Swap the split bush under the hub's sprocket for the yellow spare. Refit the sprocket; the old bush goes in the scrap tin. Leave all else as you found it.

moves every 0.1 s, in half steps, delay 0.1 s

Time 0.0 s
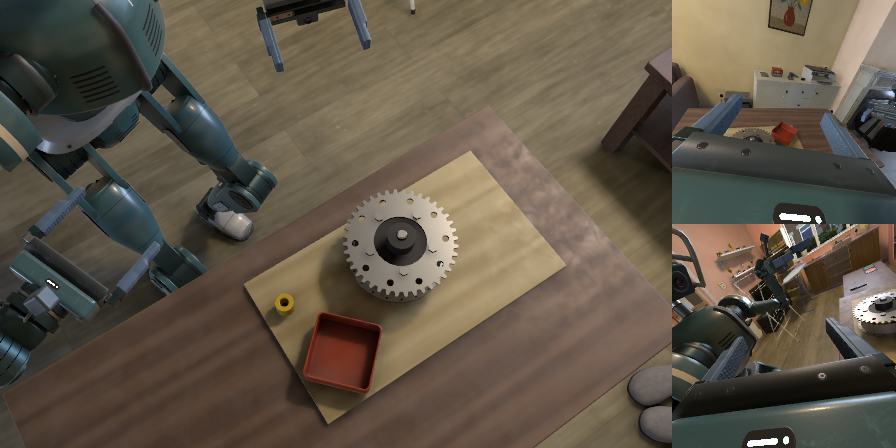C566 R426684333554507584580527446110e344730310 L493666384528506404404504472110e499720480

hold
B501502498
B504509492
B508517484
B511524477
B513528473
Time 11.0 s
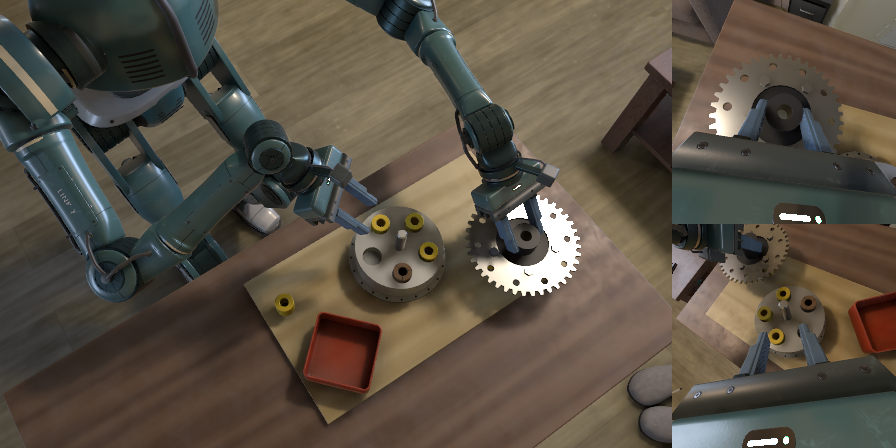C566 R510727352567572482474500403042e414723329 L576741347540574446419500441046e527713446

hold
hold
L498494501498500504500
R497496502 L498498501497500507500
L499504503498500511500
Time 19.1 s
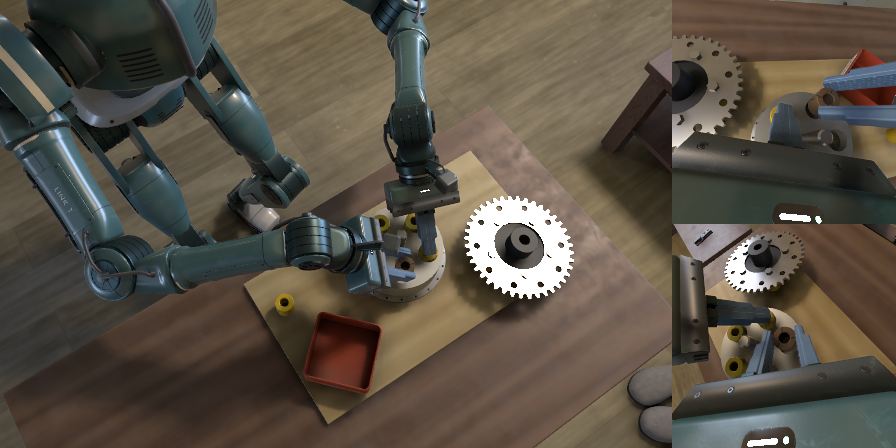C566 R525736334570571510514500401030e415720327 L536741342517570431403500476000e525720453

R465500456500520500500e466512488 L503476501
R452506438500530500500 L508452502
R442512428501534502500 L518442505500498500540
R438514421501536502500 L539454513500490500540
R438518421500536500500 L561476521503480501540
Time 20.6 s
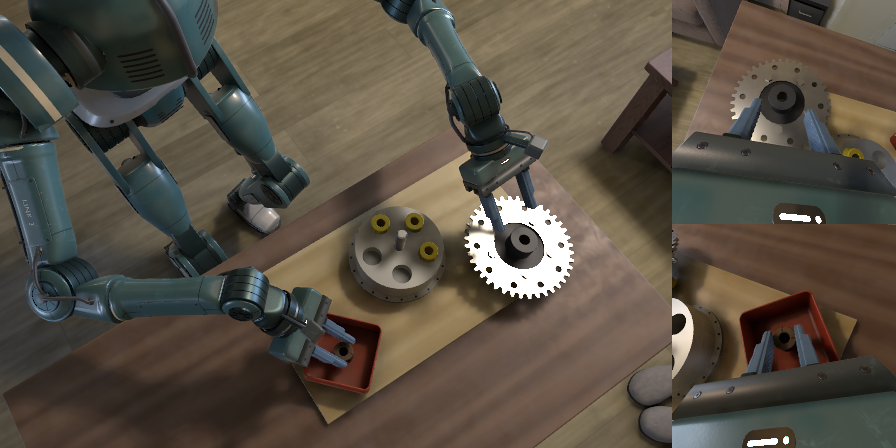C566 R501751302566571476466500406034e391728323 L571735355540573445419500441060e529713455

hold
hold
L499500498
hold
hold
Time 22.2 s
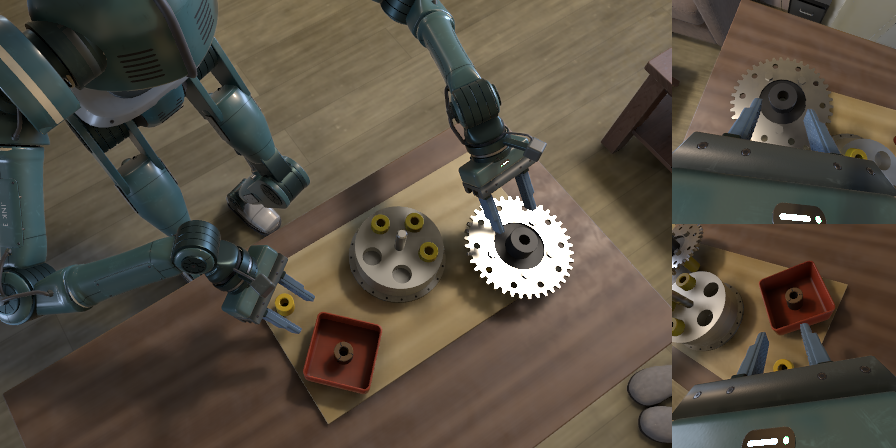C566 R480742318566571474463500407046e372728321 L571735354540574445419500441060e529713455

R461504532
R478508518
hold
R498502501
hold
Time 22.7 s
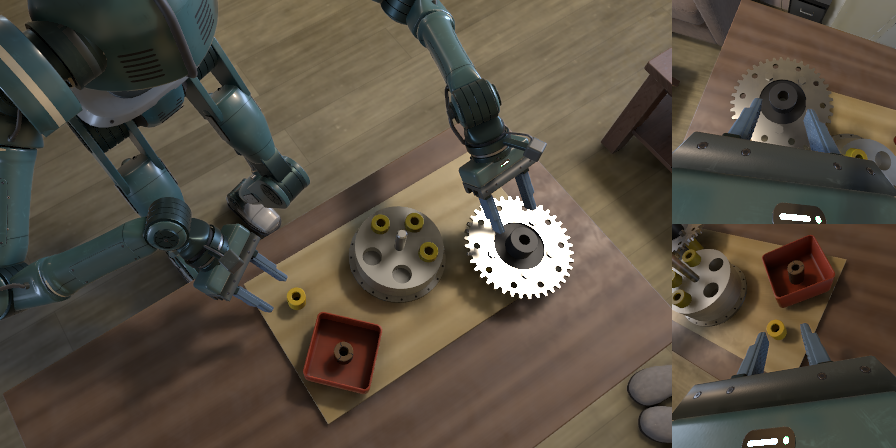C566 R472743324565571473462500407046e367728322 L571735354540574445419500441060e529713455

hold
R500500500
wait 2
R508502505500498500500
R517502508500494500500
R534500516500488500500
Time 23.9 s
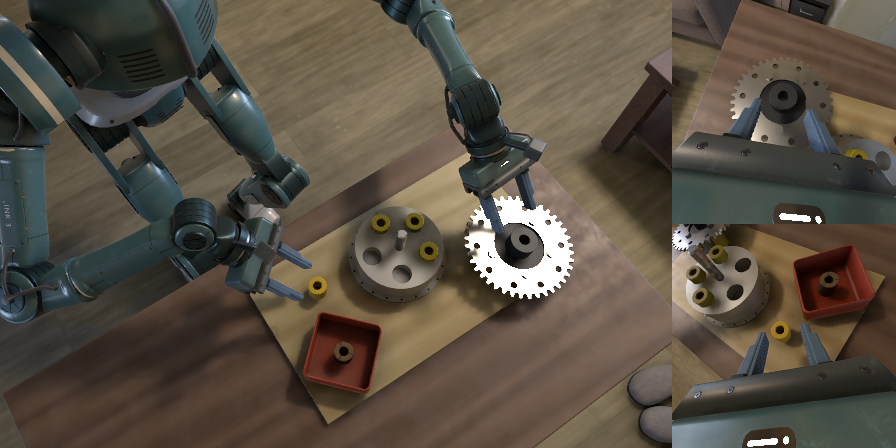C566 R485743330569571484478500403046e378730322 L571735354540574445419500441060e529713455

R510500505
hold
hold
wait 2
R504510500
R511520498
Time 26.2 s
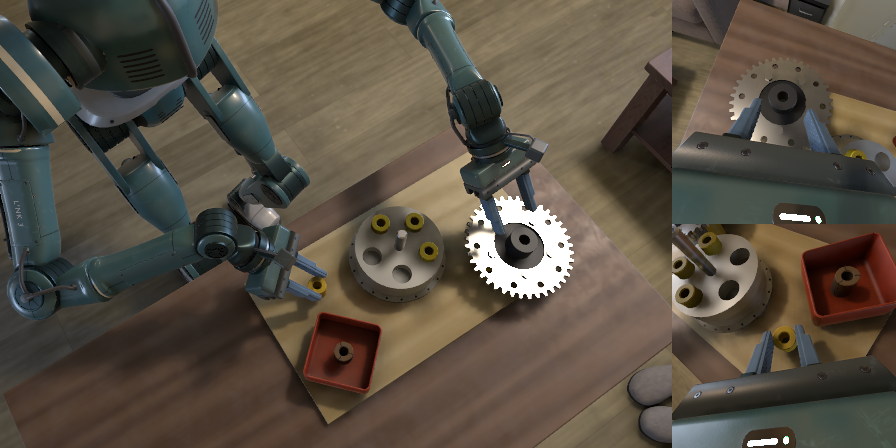C566 R490749330569571484478500402031e381733324 L572736353538574445419498441060e529714454

R527434502 L521534473492500514500
R558444506500494500500 L520534476495500510500
R586462509500490500500 L514532481497500507500
R602478511500490500500 L509524487
R605486512500490500500 L505520492500500500460
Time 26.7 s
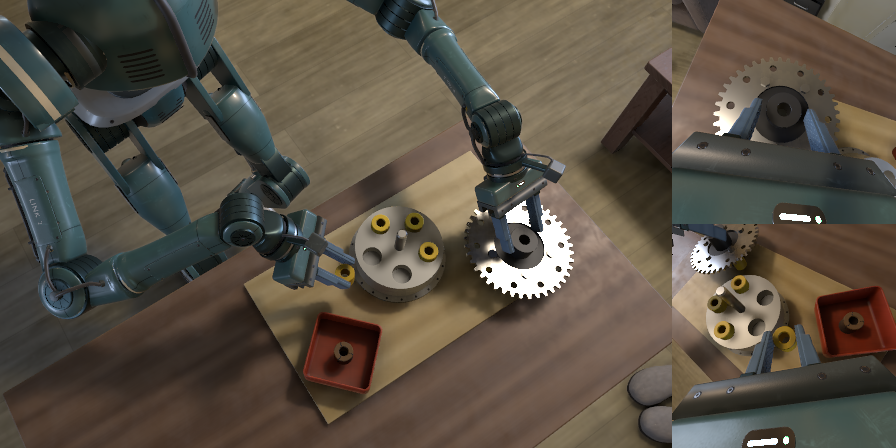C566 R507737332569571489484500401031e401727325 L576745348532575442420488441060e526715447

R596492510499490498500 L501510494500500500460
R584498509499490498500 L501504497500500500460
R555506505 L500500500500500500460
R527512502 L500500500500500500490
R509512499 L500500500500500500490
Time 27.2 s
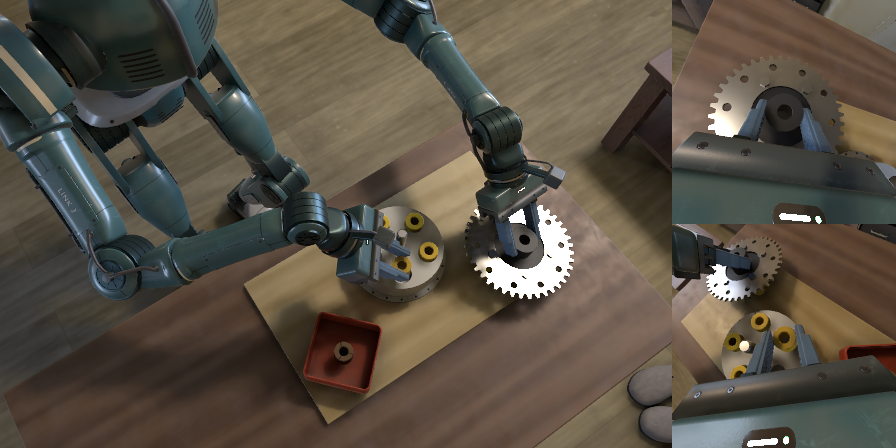C566 R525737334570571493490500401031e416723330 L576746347532575442420488441046e526715446

L500500500500500500490
hold
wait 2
R500500500500500504500
R500500500501500509500
R500498500498500515500
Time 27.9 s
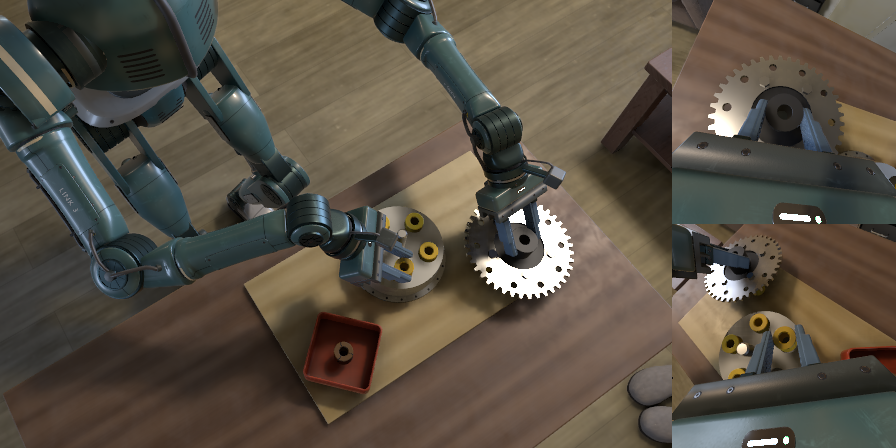C566 R526738334568573493490500401031e417722330 L576746347531575442420488441046e526715446

R500496500498500520500
R500496500499500517500
R499498498499500513500
hold
hold
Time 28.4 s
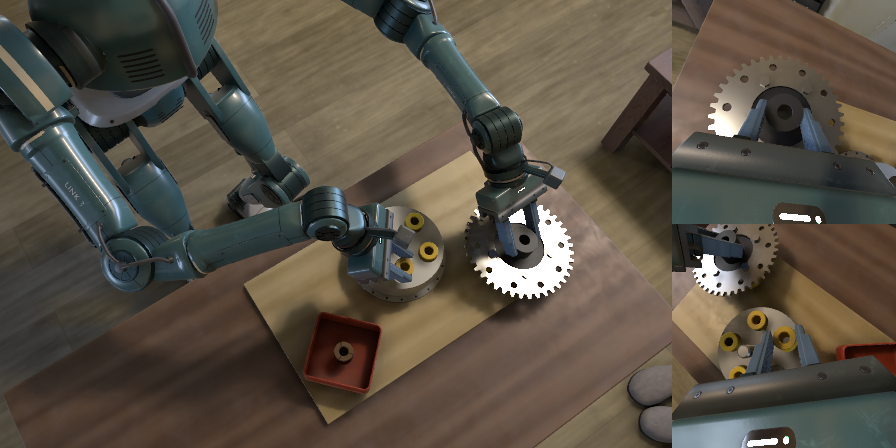C566 R526737334558581492490497401031e423716331 L576746347531575442420488441046e526715446

hold
R500500500
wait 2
R500500500501500497500
R500502500500500493500
R500502500500500486500
R499502503502500480500
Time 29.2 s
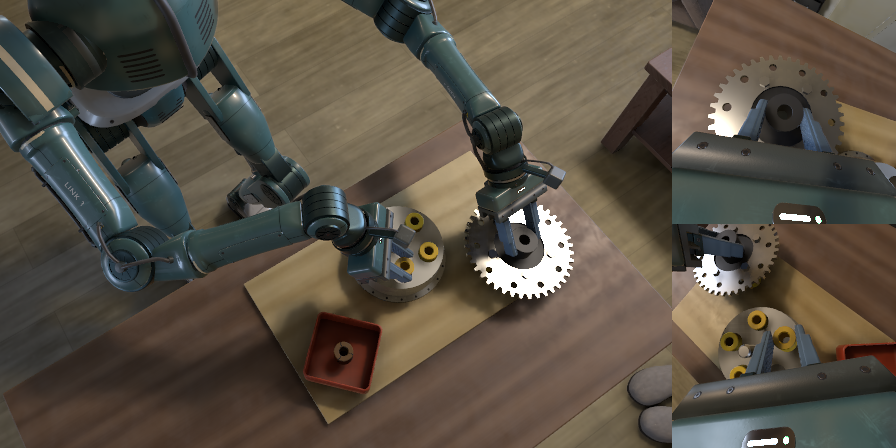C566 R525738334561579492490498401031e420719330 L576746347531575442420488442046e526715446

R501500502501500483500
R500500500501500490500
R500500500501500494500
hold
hold
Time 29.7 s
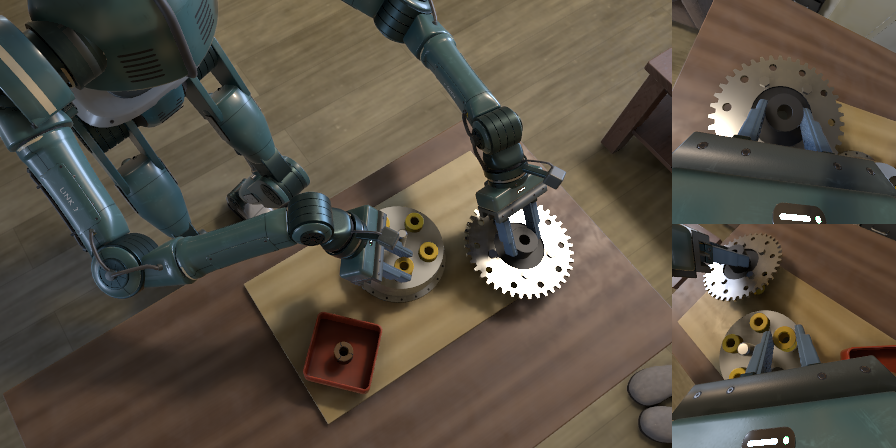C566 R526738334569572493490500401031e416722330 L576746347531575442420488442046e526715446

hold
hold
R500504500499500510500
R502508499501500521500
R503510501503500524500
R503512501502500522500
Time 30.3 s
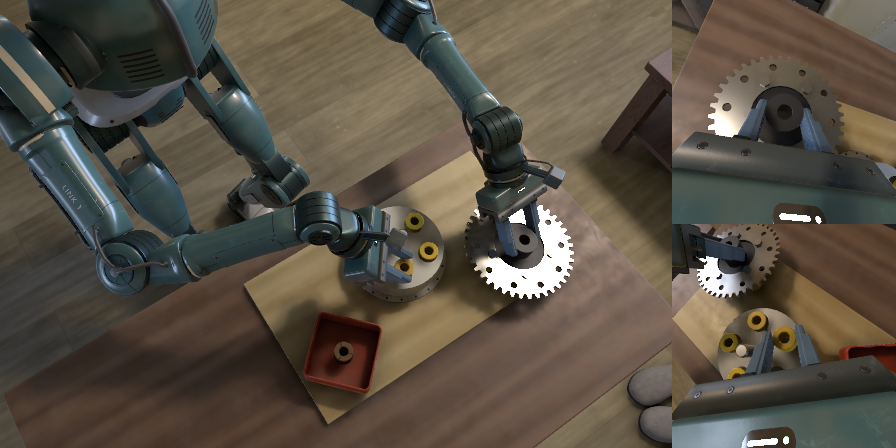C566 R526739334560580494490500401031e421718331 L576746347531575442420488442046e526715446

R502512499501500513500
R503508498
R503506501498500494500
R504506500499500487500
R500508500498500478500
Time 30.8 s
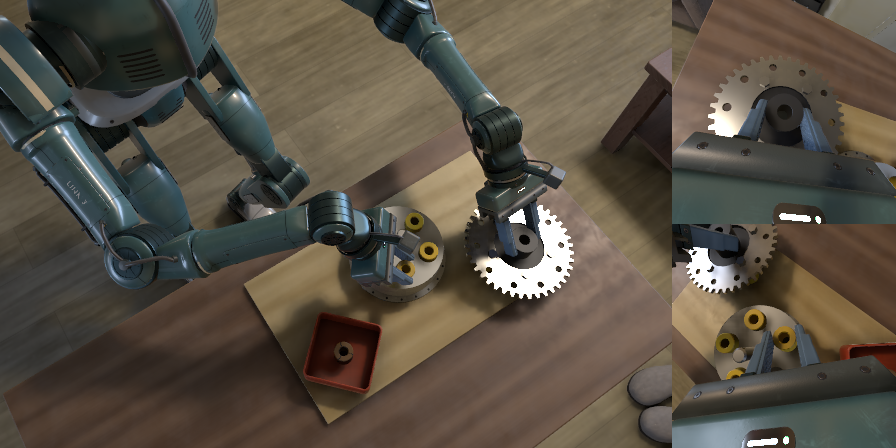C566 R526741334559580493490499401031e422718332 L576746347531575442420488442046e526715446

R496508500497500473500
R496514500498500482500
R497518499
R497522499500500500500
R497526499
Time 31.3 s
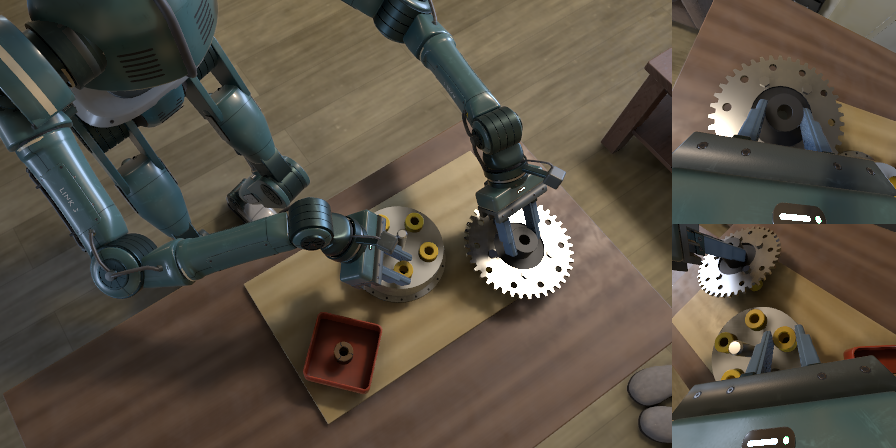C566 R526743334569572492490499401031e415724330 L576746347531575442420488442046e526715446

R497522499
hold
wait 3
R497506499
R497502499501500502510
R497496499501500502506
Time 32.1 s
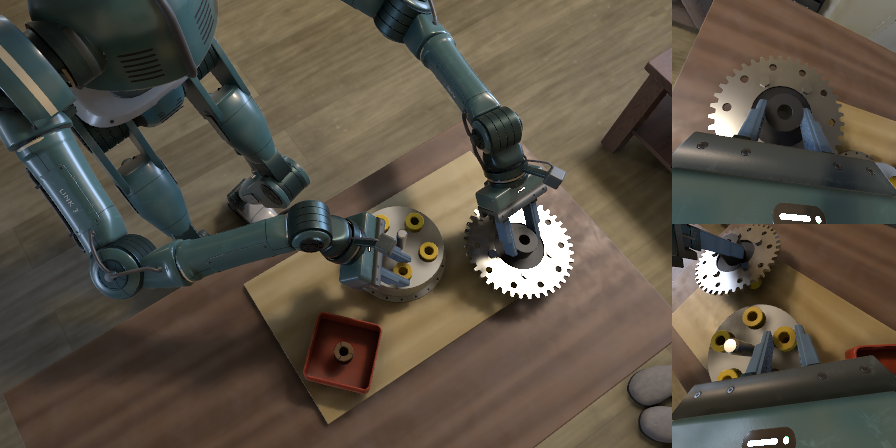C566 R525744334570572493490499401033e415725331 L576746347531575442420488442046e526715446

R497488499
R498480501
R500478500
R500484500
R500492500
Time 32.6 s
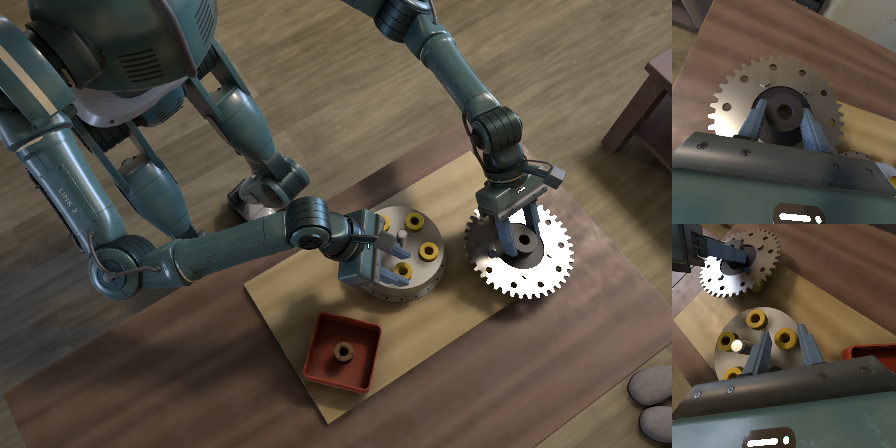C566 R525740334569572493490500401037e415723330 L576746347531575442420488442046e526715446

hold
hold
R500500500500500500477
R500502500
hold
hold
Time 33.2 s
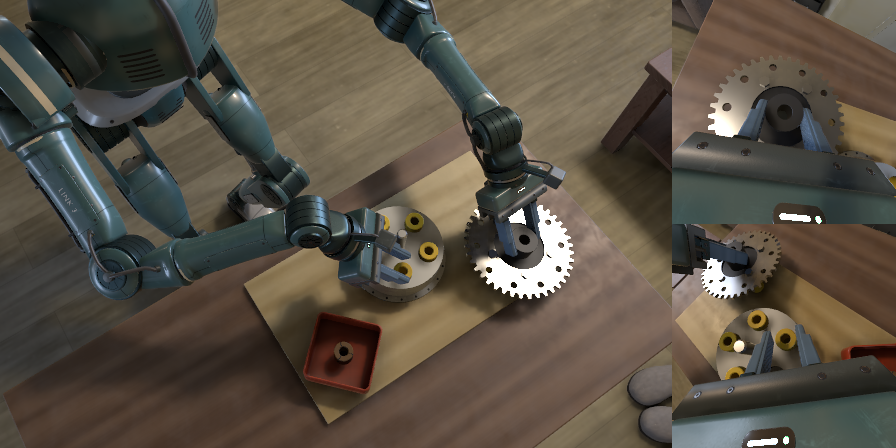C566 R525740334569572493490500401022e415723330 L576746347531575442420488442046e526715446

hold
hold
R500502500
R500506500
R498512501
R497518499
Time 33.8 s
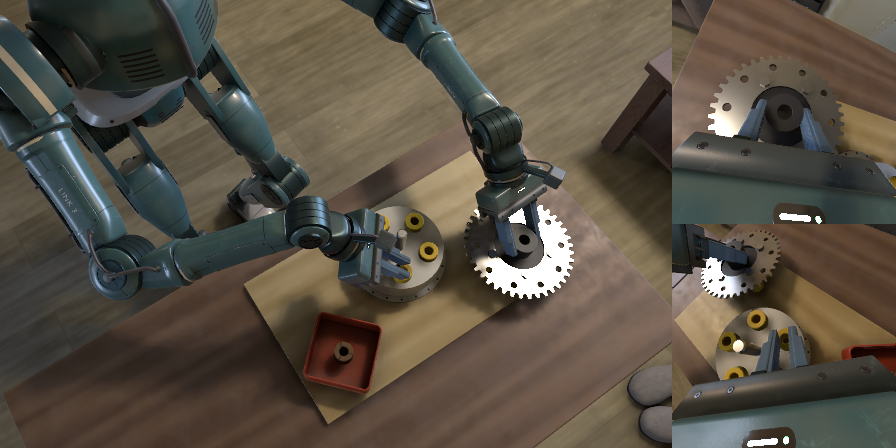C566 R525741334569572493490500401014e415724330 L576746347531575442420488442046e526715446

R497520499
R496530500
R496536500
R496542500
R494546502
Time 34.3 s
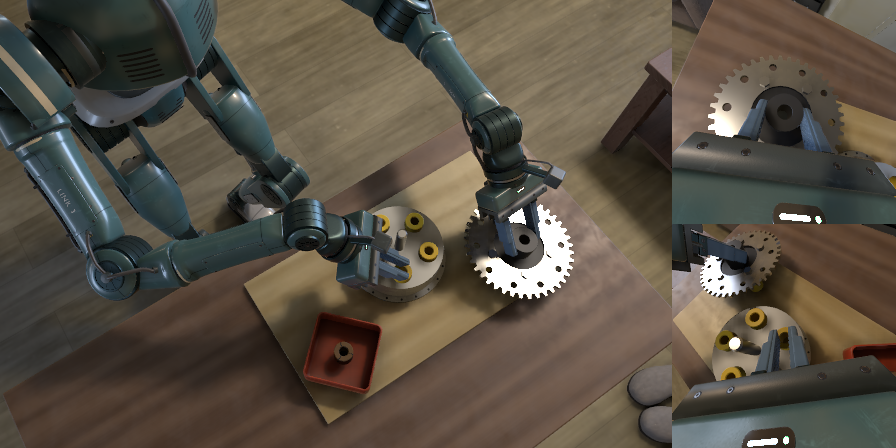C566 R525742334572569492490499400014e414725330 L576746347532575442420488441046e526715446

R493548497
hold
hold
hold
R498538497 L503486498
R501528497 L502468499
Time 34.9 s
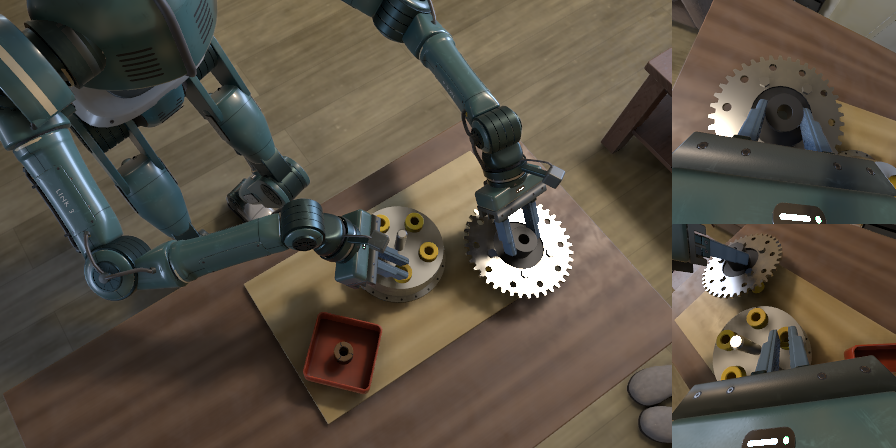C566 R525742335573568492490499400014e413725330 L576746347531575442420488441046e526715446

R503512498 L501434497
R502496499501500509528 L492406495
R498484497 L468392499498500494500
R489474490499502503500 L441400500501500490500
R463470471500506500500 L419416499501500490500
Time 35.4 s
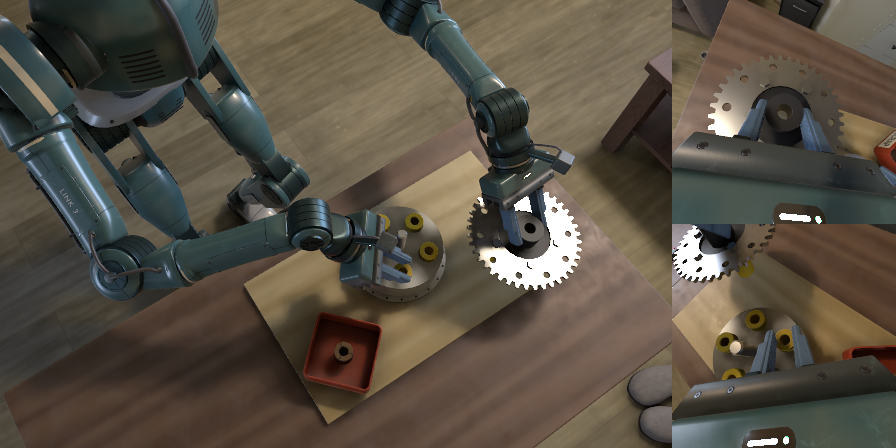C566 R525740334569572493490500400031e415722329 L572728347533575443420491441046e529708447

R438472451501510497500 L409434498502500489500
R422476436502512499500 L401448496502500489500e497500492
R418478434500514500500 L395454495501502490500e494502483
R419480435499516498500 L392464497e493500481
R426482443501514497500 L392470497e492500479
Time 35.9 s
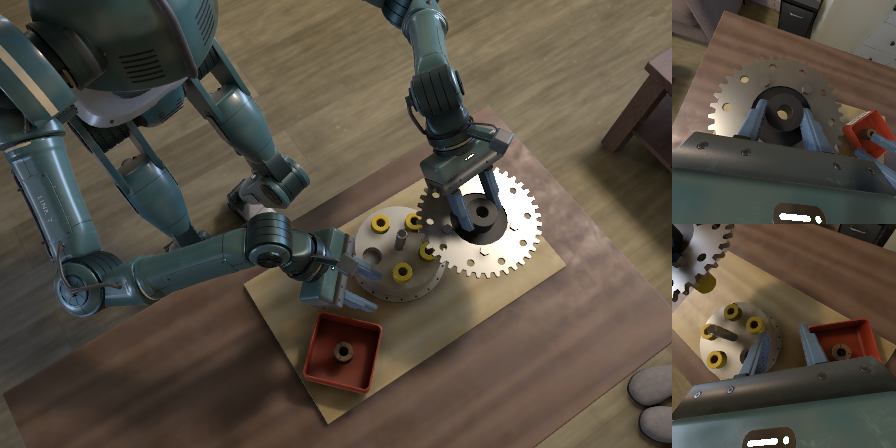C566 R508733319569571485479500402042e398722321 L547715347540574446419500441046e528706444

R444486457500508500500 L394484496e488504474
R467492474 L404500497e487510475
R486496490 L435528498e489522490
L468552501e492534505
L489552502e496530512
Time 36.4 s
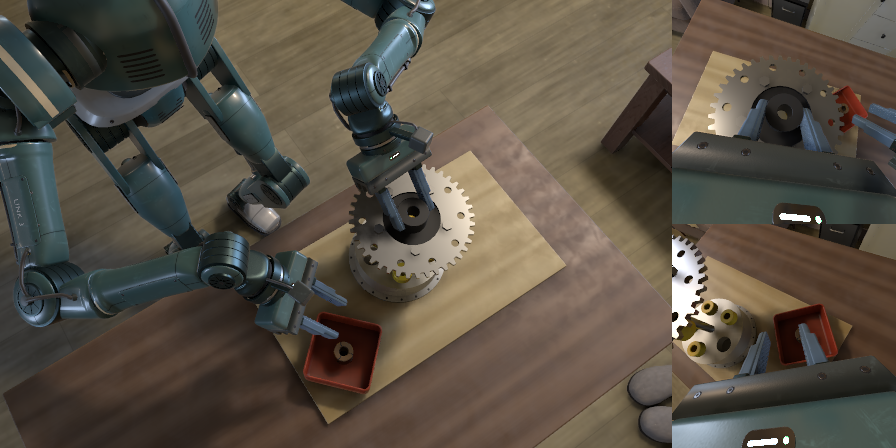C566 R497730310568571482474500403042e390721318 L525717346540574446419500441046e525711440

L497532502e498520511
L497508502e500508507
L497498502e501500502
Le501498502
hold
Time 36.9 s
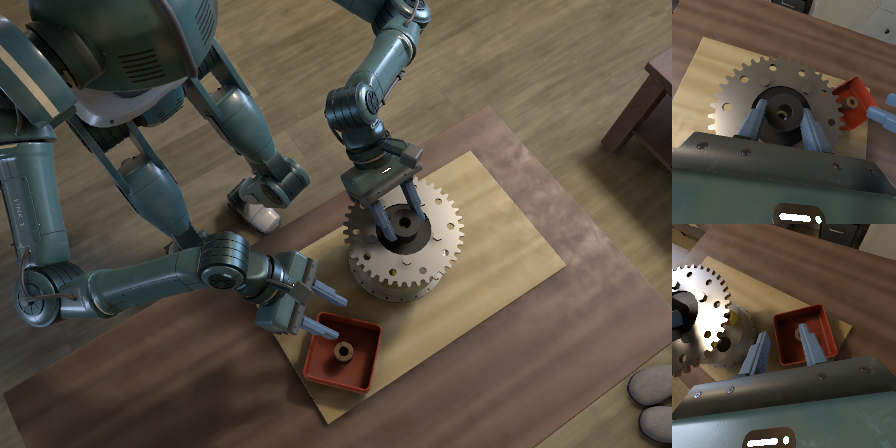C566 R497731310568571482474500403042e390721318 L524724346540574446419500441046e525714441

hold
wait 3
L497492502
R497498502 L497490502
hold
hold
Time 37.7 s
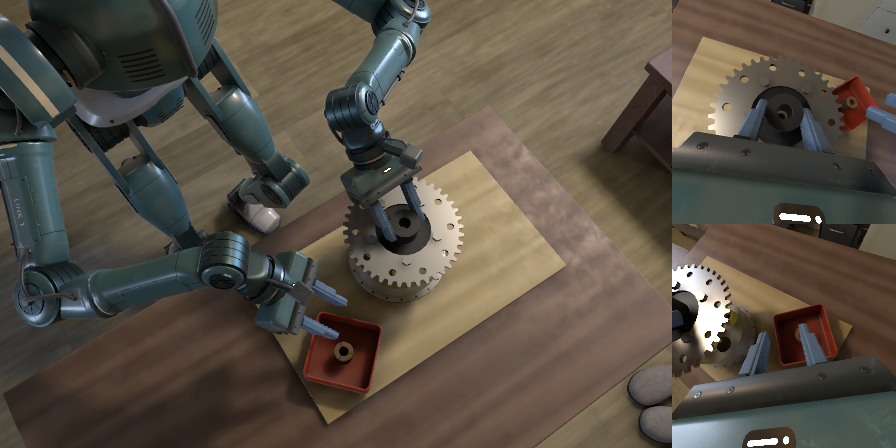C566 R497730311568571482474500403042e390721318 L524724346539574446419500441046e525714441

hold
L498502504496500498500
L498512504
L498524504
L498528501
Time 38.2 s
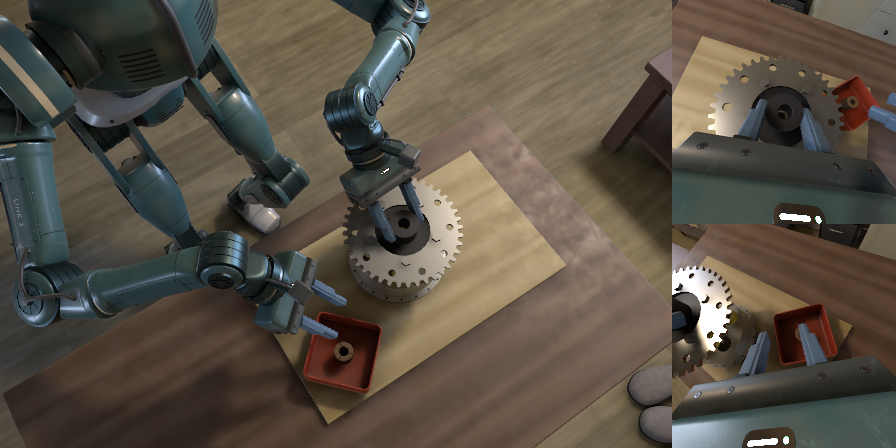C566 R497730311568571482474500403042e390721318 L524727346540573445419500441046e524716443

L497528502
L499522503
L498520504500500500500
L498520504
L496530505504500500500
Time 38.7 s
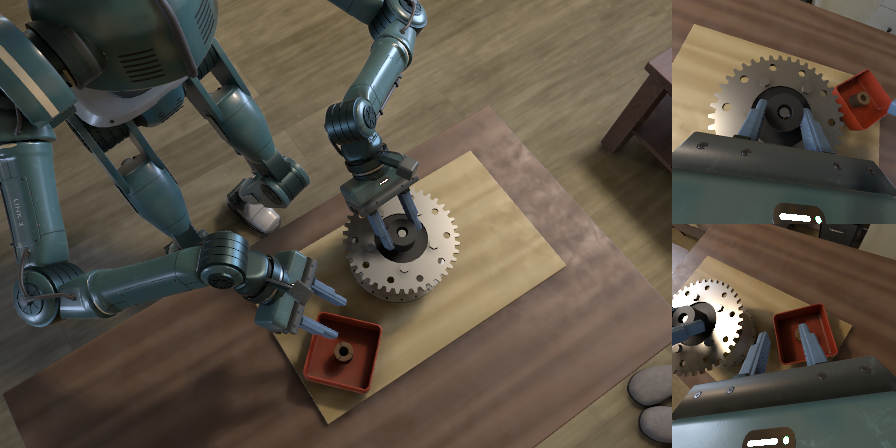C566 R497730311568571482474500403042e390721318 L524734346540573444419499441046e523719445

L496540505507500500500
L494544506508500502500
L494544506
L494548506
hold
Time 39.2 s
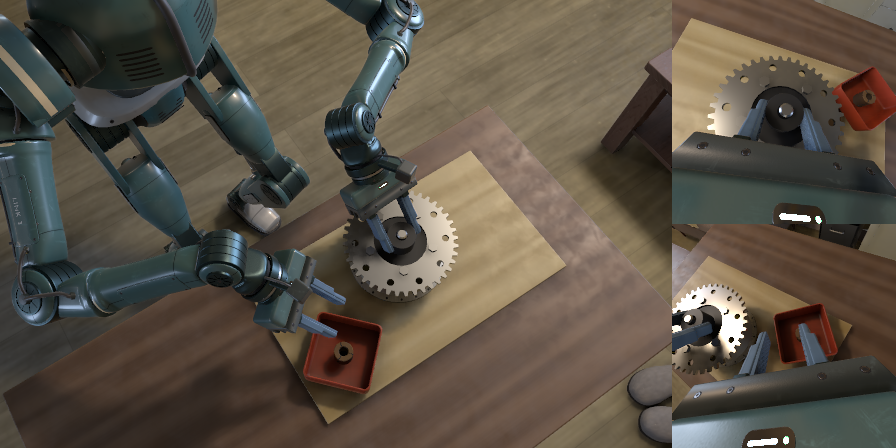C566 R497730311568571482474500403042e390721319 L524738346541572444420499441046e523721446

L494538506
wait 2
L496528505508500505500
L498520504507500503500
L497512502506500501500
L498514501506500501514
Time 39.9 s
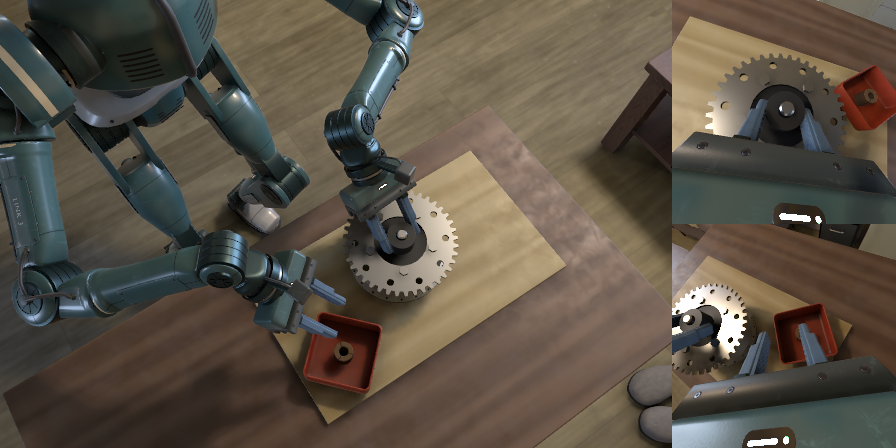C566 R497730311568571482474500403042e390721318 L524739346541572444420499441046e523721446

L498510501
L498504501503500501500
L498492501
L498480504500500500520
L494458509
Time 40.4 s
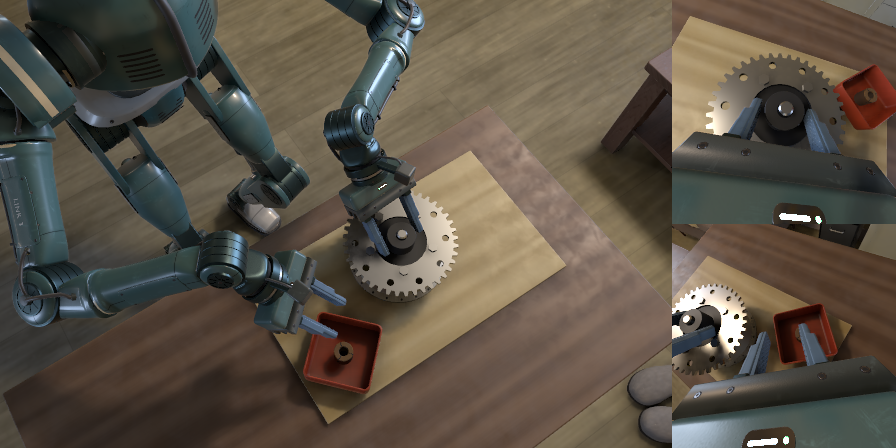C566 R497730311568571482474500403042e390721318 L524737346540573445419500441069e523720445

L487438517
L477428531
L470426543
L468432544
L472440539e515460502
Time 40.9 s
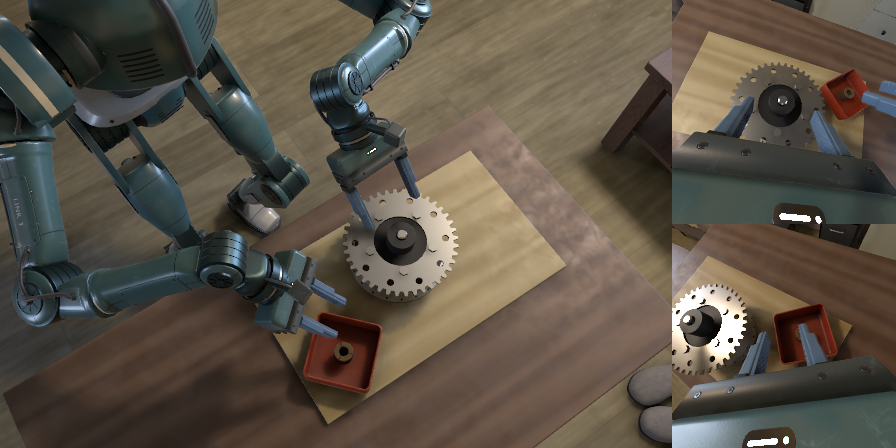C566 R497730311568571482474500403042e390721318 L517718355540573444419500441080e526713445

L482460528e517456504
L489476516e512468504
L494490509
hold
hold
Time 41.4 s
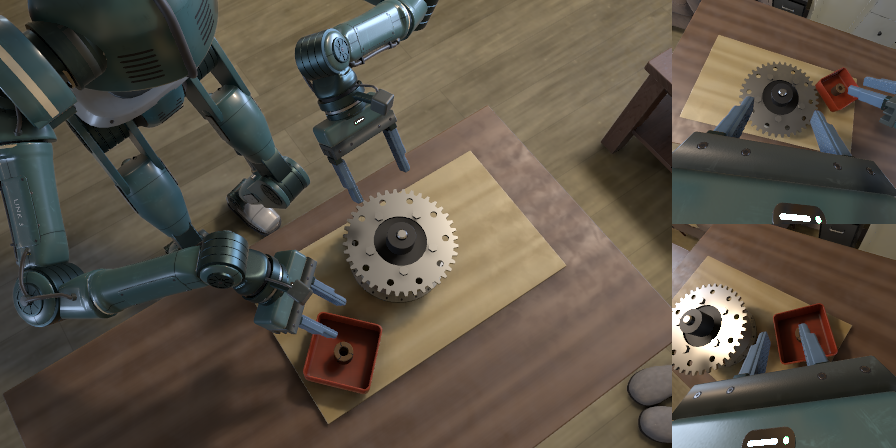C566 R497730311568571482474500403042e390721318 L514712359540573445419500441080e529707446

hold
hold
hold
L501502497
hold
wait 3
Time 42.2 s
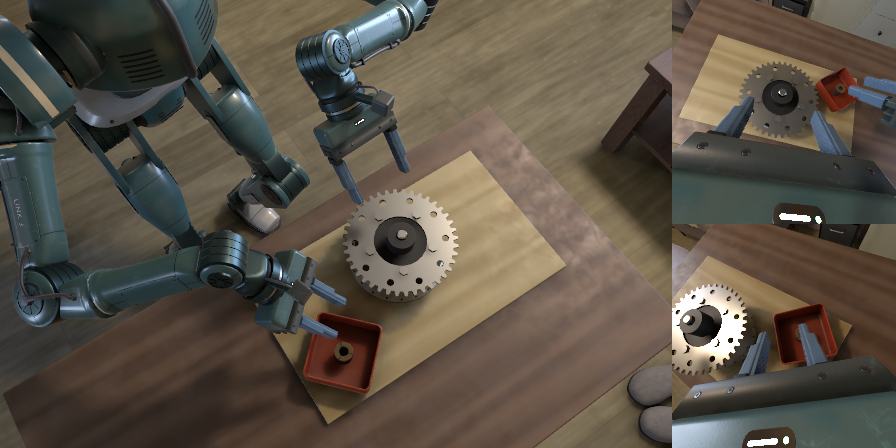C566 R497730311568571482474500403042e390721318 L514712359540573445419500441080e529707446

hold
hold
hold
hold
hold
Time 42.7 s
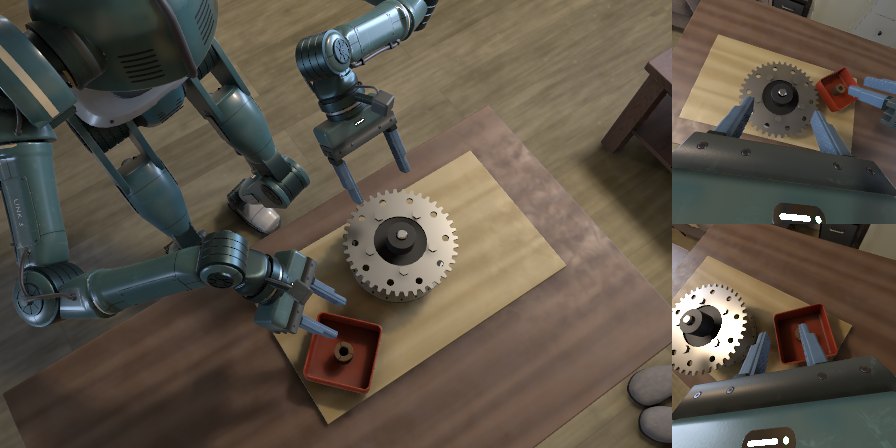C566 R497730311568571482474500403042e390721318 L514712359540573445419500441080e529707446

done
